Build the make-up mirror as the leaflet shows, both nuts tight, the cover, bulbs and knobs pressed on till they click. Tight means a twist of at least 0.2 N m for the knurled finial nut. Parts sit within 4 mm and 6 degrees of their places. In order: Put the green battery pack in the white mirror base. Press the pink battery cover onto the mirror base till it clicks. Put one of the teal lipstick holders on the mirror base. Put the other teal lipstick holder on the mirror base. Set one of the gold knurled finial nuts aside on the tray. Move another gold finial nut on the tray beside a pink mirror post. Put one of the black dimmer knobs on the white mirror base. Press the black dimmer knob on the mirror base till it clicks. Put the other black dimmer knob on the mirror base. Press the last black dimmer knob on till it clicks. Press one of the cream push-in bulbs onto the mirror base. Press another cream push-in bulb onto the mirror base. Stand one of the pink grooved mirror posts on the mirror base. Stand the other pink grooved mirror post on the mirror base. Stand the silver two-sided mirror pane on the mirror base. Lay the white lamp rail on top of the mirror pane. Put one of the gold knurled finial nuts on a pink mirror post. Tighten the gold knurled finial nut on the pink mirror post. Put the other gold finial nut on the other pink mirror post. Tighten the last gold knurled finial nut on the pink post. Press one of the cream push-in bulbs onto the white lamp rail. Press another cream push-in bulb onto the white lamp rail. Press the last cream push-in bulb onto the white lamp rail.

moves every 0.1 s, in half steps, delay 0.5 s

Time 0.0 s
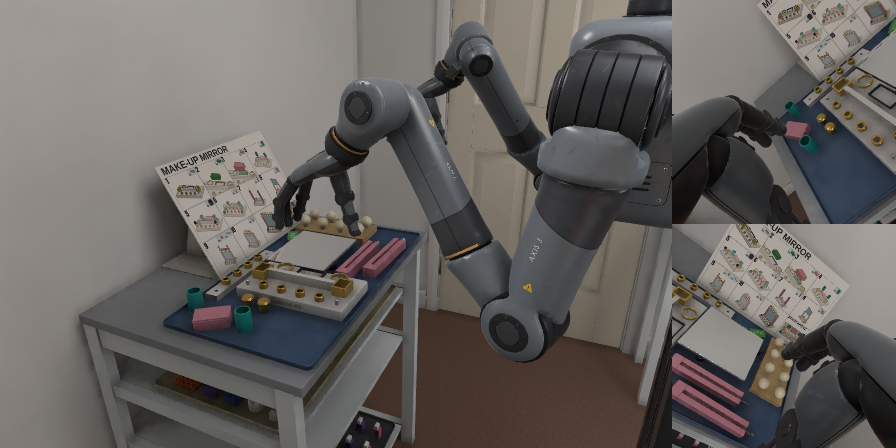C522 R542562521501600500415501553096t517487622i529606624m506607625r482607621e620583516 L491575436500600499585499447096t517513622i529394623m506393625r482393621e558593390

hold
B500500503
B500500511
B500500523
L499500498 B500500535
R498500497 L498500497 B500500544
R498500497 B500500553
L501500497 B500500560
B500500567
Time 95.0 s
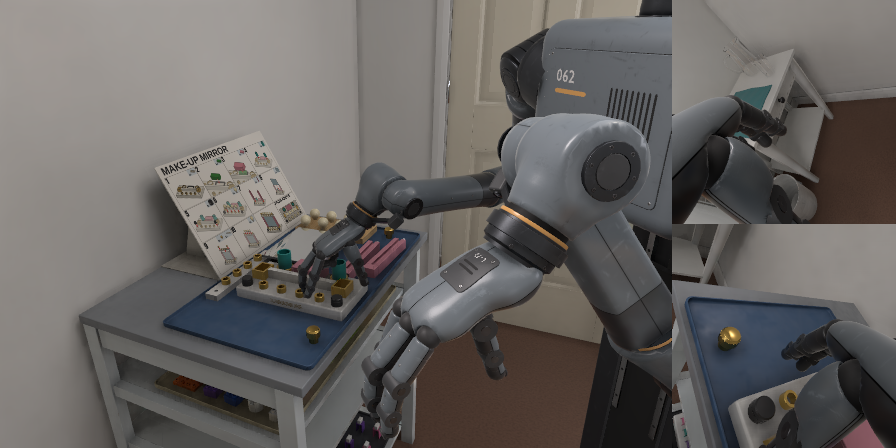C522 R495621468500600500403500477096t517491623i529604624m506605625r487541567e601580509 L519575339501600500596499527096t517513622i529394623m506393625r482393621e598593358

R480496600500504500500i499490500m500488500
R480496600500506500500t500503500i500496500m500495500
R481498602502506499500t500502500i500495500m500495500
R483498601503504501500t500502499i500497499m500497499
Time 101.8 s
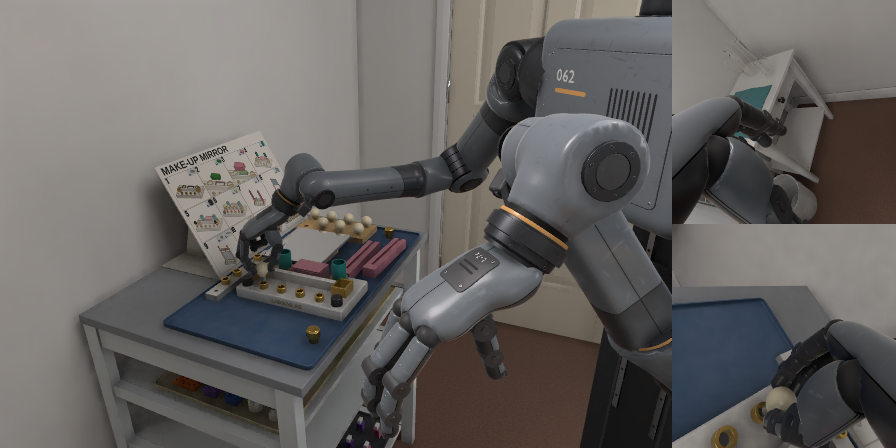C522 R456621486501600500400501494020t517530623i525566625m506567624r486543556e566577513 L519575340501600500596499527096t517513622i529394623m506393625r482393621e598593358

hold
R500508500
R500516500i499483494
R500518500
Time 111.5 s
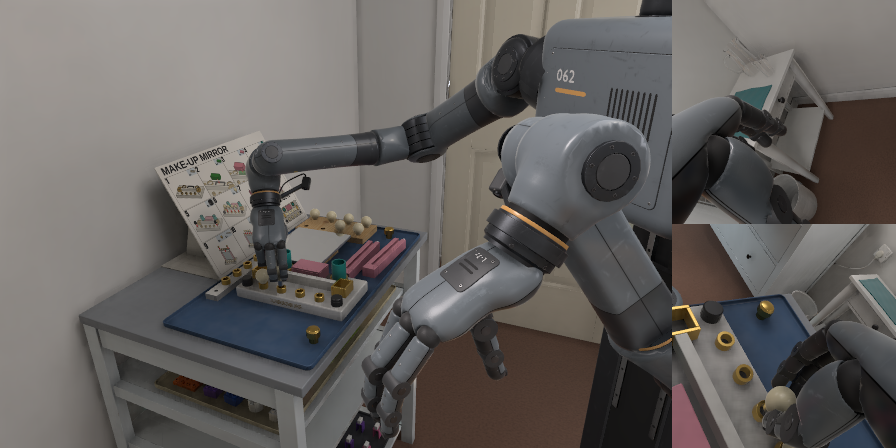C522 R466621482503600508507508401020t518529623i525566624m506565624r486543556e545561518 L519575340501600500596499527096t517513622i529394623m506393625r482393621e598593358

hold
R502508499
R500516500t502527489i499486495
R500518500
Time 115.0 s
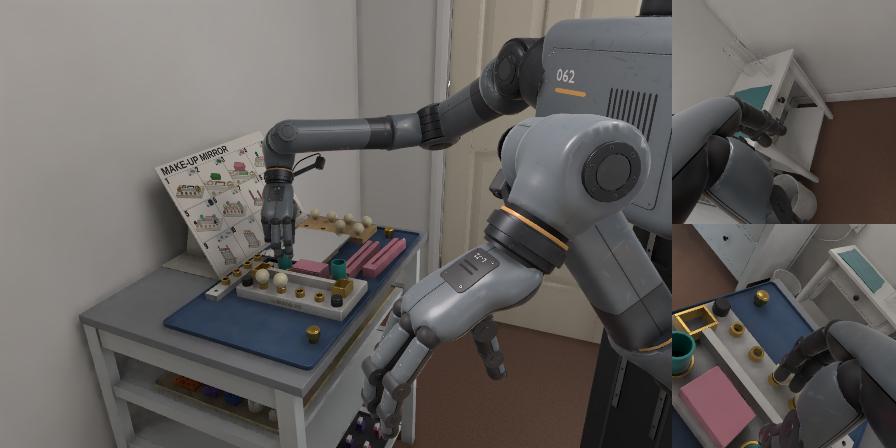C522 R471614500504599509485510402042t516518624i526576624m506576624r487540566e556557527 L519575340501600500596499527096t517513622i529394623m506393625r482393621e598593358

R528506602498538501500
R528506602499538503500
R527506600499538503500
R527506600499538503500
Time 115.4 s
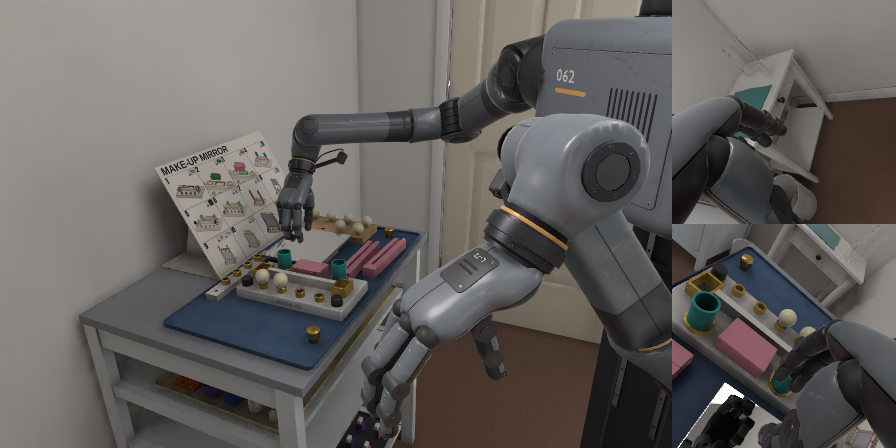C522 R477615522504600506456507410042t516518624i526576624m506576624r487540566e569554532 L519575339501600500596499527096t517513622i529394623m506393625r482393621e598593358

R528506602499536503500
R527506600499536503500
R526506596499536503500
R524508584499532503500
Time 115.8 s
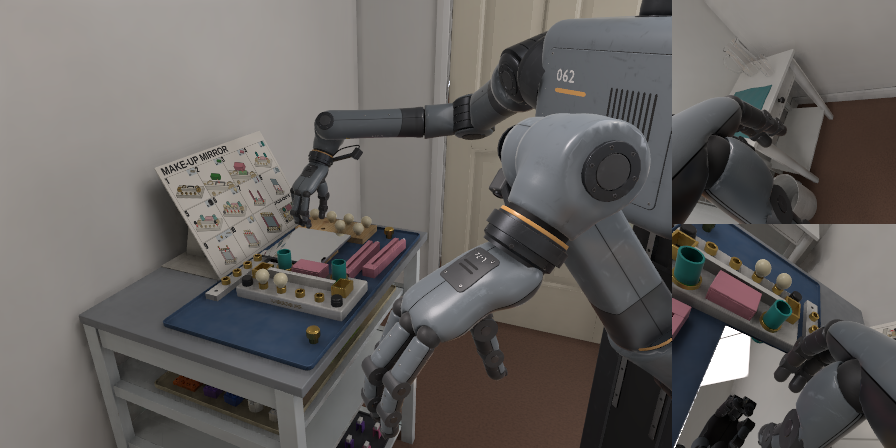C522 R484617548504600503429504430042t516518624i526576624m506576624r487540566e578554534 L519575340501600500596499527096t517513622i529394623m506393625r482393621e598593358

R518508566501524502500e490492503
R510514541501516502500
R504518519
R500512504502502499500
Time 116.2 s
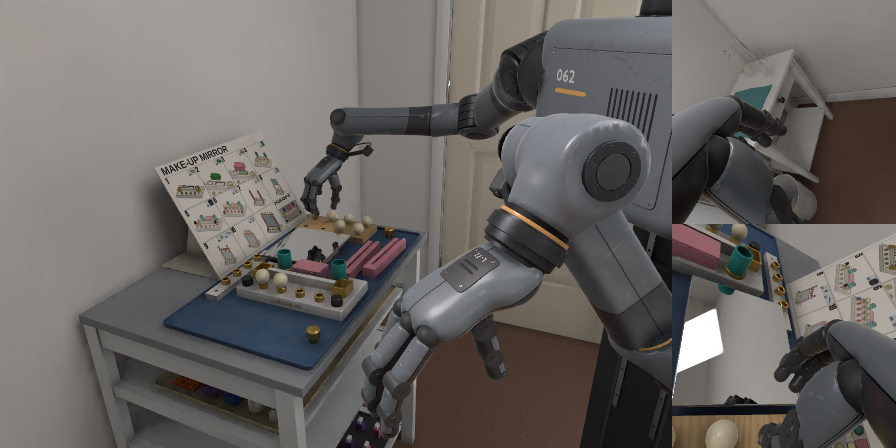C522 R489618567502600501414502449042t516518624i526576624m506576624r487540566e579554534 L519575340501600500596499527096t517513622i529394623m506393625r482393621e598593358

R500504500
hold
hold
R500508500
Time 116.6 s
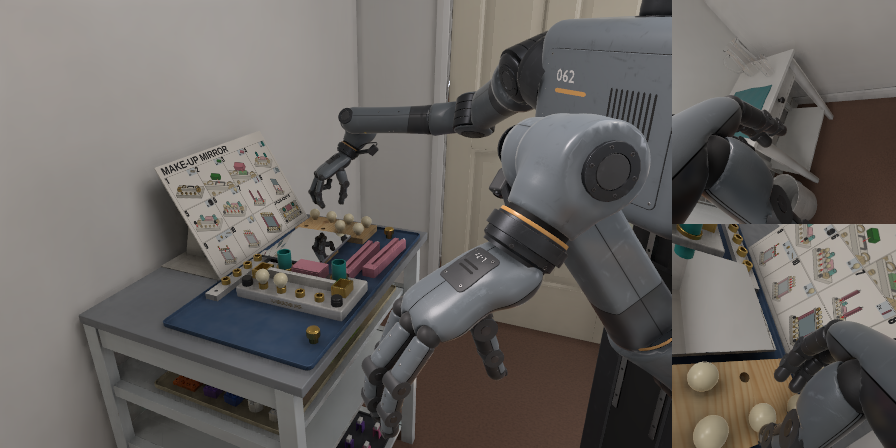C522 R493620582501600500406500467042t516518624i526576624m506576624r487540566e577553534 L519575340501600500596499527096t517513622i529394623m506393625r482393621e598593358

R500518500
R500528500
R499532498t500504500i500498500m500497500
R502528499t500509500i499492500m500492500
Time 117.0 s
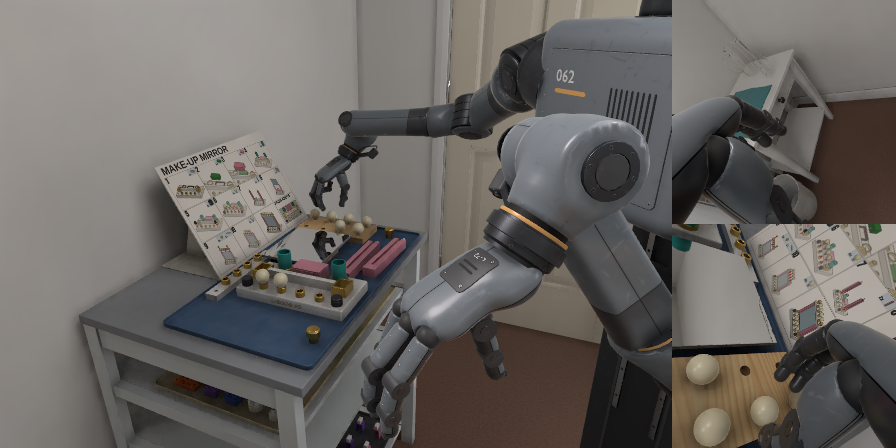C522 R493622583501600500405501468042t516518624i526576624m506576624r487540566e576554534 L519575340501600500596499527096t517513622i529394623m506393625r482393621e598593358

R500518500t500513500i499489500m500488500
R500508500t500511500i499489500m500489500
Rt501505499i500498500m500498500
Rt502519493i499493497m500493496r500500498
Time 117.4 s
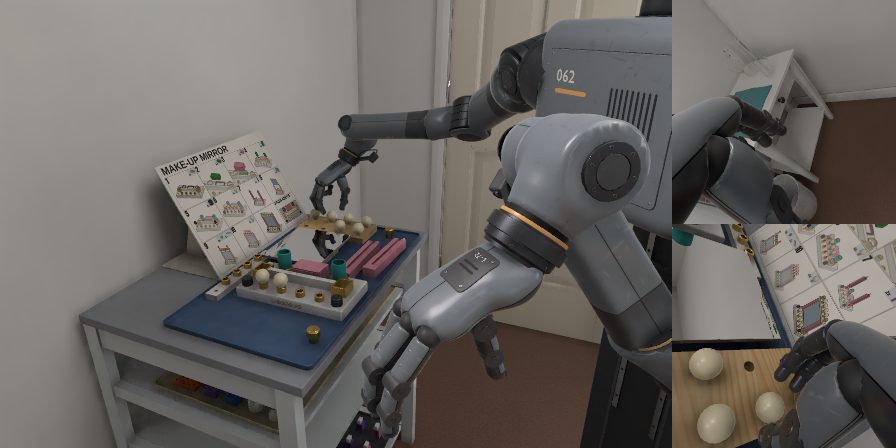C522 R493626583501600500405501468042t516518624i526576624m506576624r487540566e575555533 L519575340501600500596499527096t517513622i529394623m506393625r482393621e598593358

R500502500t504534486i499486495m500486493r500500497
Rt505538482i498481493m500482491
Rt505538482i498479493m500480491r500500497
R500498500r500500497
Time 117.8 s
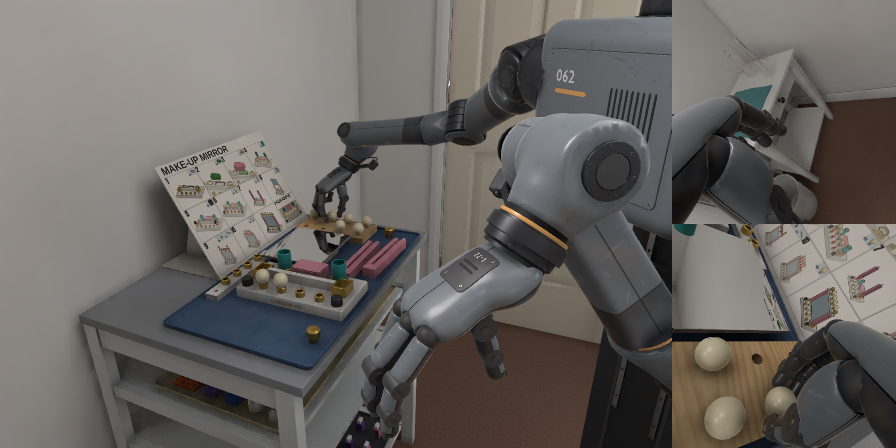C522 R493630583501600500405501468024t516527624i525567625m506566625r487540566e572556532 L519575340501600500596499527096t517513622i529394623m506393625r482393621e598593358

R500486500
R501472497t506537482r500500497
R499460482500492500500
R495456461500482500500
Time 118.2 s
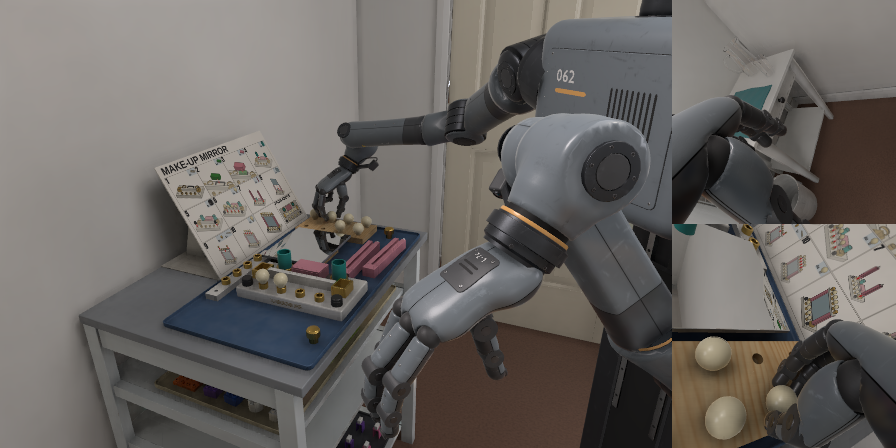C522 R493630583501600500405501468020t516530623i525567624m506567624r487540563e572556532 L519575340501600500596499527096t517513622i529394623m506393625r482393621e598593358

R487466431498472501500r500501498
R484484405498460501500
R483492396500456500500e512500500
R484492394499454498500t507537482r500501499e504494502
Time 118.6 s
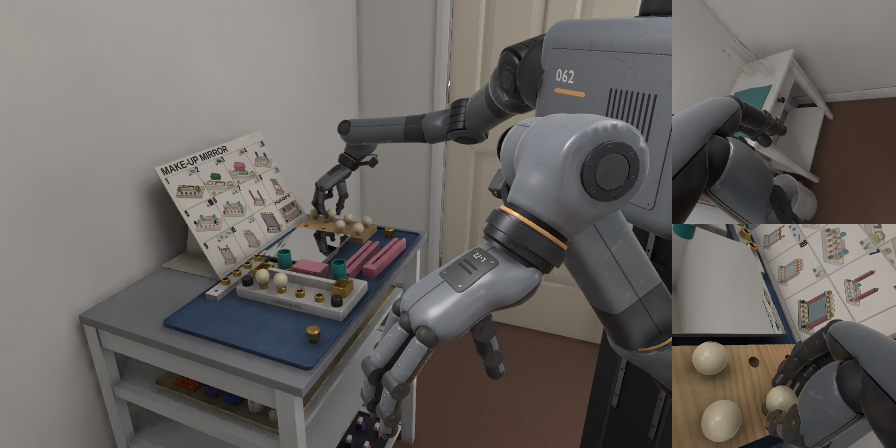C522 R493627583501600500405501468020t515530623i525567624m506567624r487540560e574556532 L519575340501600500596499527096t517513622i529394623m506393625r482393621e598593358

R484490394499454498500e496500500
R483490392500454500500e489506497
R483490392498454501500e482504497
R484492394497454499500
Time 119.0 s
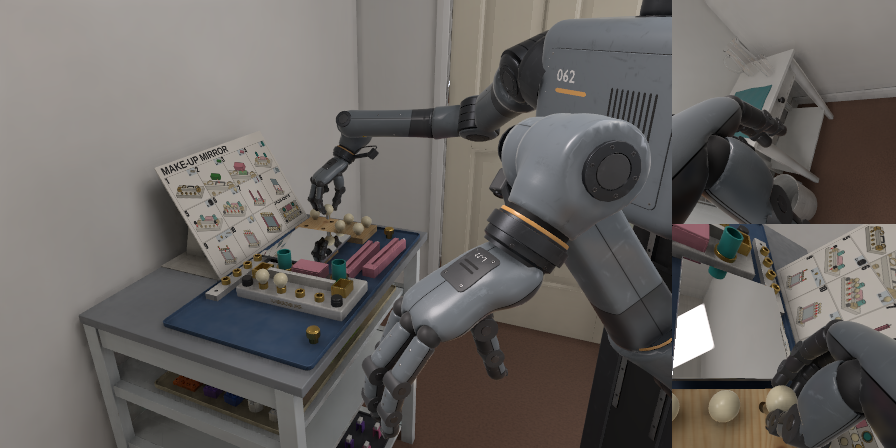C522 R491620568500600500414500449020t516530623i525567624m506567624r487541558e580555533 L519575340501600500596499527096t517513622i529394623m506393625r482393621e598593358

R483492392499454498500
R483490392500454500500
R484490394498454501500
R484490394498454501500
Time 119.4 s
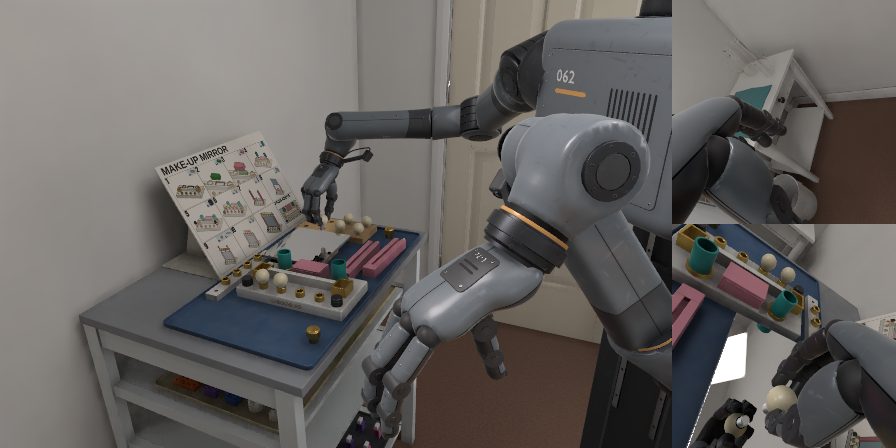C522 R487618545501600501437501422020t516530623i525567624m506566624r487542557e580555533 L519575340501600500596499527096t517513622i529394623m506393625r482393621e598593358

R482490395500454500500t506536483r500501499
R482490395500456500500
R484490394499456498500
R486494397499456498500
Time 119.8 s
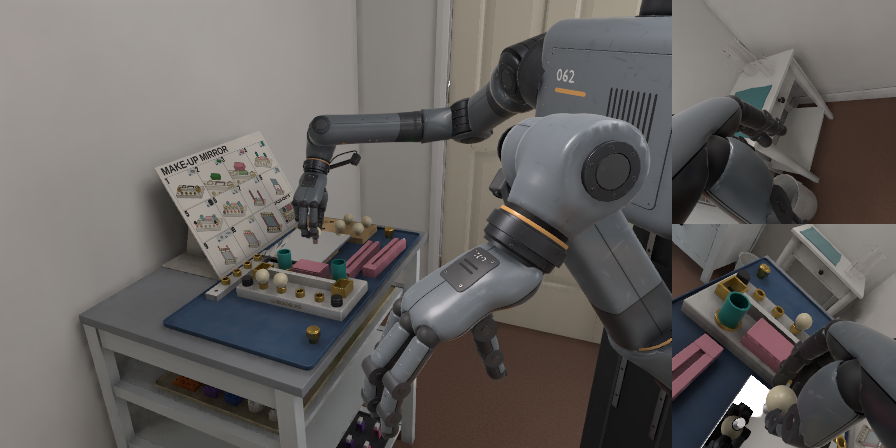C522 R483616521501600501468501405020t516530623i525567624m506566624r487542557e574556532 L519575340501600500596499527096t517513622i529394623m506393625r482393621e598593358

R486510418498464501500
R489526439498476501500
R494530466500486500500
R500526488
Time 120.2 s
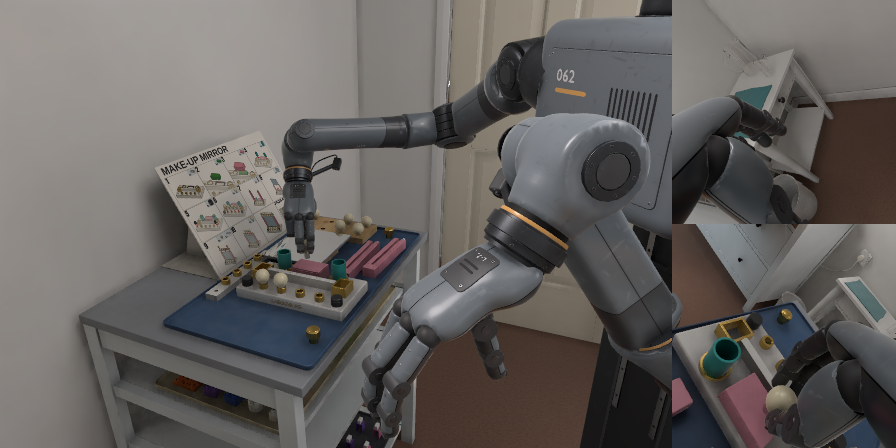C522 R479614495500600501507501400020t516530623i525567624m506566624r486543556e558558527 L519575340501600500596499527096t517513622i529394623m506393625r482393621e598593358

R502514499
hold
R500500500
hold
